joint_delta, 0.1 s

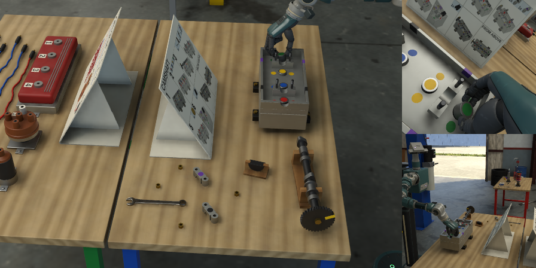R joints 60 67 -63 69 93 -56 -12, 585 -445 125, -14 10 -99, 98 18 -12, 23, tips 15 27 124, 24 65 125, 6 65 125, -10 42 56, -22 42 51. Torso joints 752. Base. Camera 743 1415 1308, 5 -77 -64, -100 -6 0

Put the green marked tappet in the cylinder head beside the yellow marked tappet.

R473536493577446579546485t502515496i499493498m500494498r500500500l500500500 B500500500
